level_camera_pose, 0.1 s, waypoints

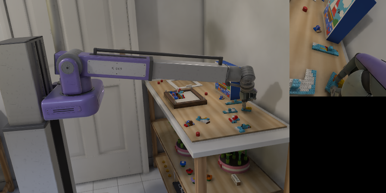R 479 547 1315, 0 100 0, 44 0 90, 0, tips 15 40 122, 15 64 122, 6 34 81, -8 30 71, -17 31 64. Base. Camera 582, -3 33 95, 100 8 0
R620637579500600500544500590000t500500500i500500500m500500500r500500500l500500500 B500500500

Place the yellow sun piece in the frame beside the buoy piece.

R617627584500600500556500583001t500504499i500498500m500499498r500500498l501500501
